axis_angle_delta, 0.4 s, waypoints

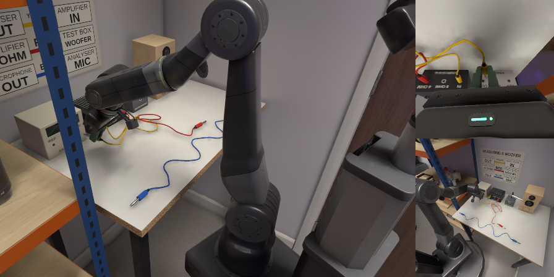R 539 188 61, 41 21 -89, -45 89 0, 12. Camera -209 439 573, 59 -57 -56, -66 -75 7

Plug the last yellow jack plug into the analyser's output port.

position: 0.7 0.4 -0.7; rotation: 0.03 -0.01 -1.00 8.1; gripper: 0.0
